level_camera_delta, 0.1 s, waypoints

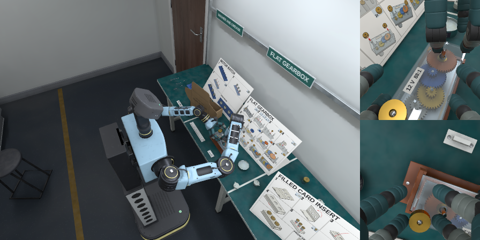R 259 1160 764, -10 99 -10, -71 0 71, 25, tips 19 -21 131, 19 21 131, -19 21 131, -19 -21 131. L 224 1170 848, 66 53 -53, -63 0 -78, 75, tips 19 45 131, 19 -46 131, -19 -40 132, -19 40 132. Base. Camera 1259, -3 76 64, 100 4 0

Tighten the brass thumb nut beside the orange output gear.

R499499500501506500491t500505500i500495500m500496500r500505500 L499500499500500500499t500500500i500500500m500514499r500485499 B500500500
